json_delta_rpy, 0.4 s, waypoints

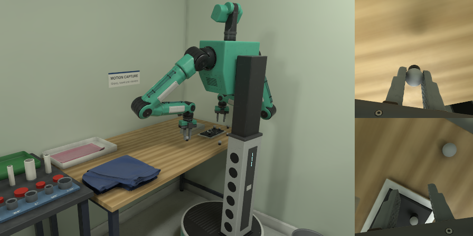R 366 -343 85, 14 -13 -98, -67 -74 0, 42. L 207 172 90, -1 1 -100, -25 -97 -1, 23. Base. Camera -1026 1310 702, 73 -62 -27, -64 -77 3

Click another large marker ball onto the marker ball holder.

{"right": {"position": {"x": -7.9, "y": -61.4, "z": -4.3}, "rotation": {"roll": -1.6, "pitch": -1.6, "yaw": -25.8}, "grip": 0.39}, "left": {"position": {"x": 79.0, "y": -125.5, "z": 1.5}, "rotation": {"roll": -0.4, "pitch": -0.2, "yaw": -7.4}, "grip": 0.12}, "base": {"forward": 0.0, "left": -0.1, "turn_left": 0.0}}
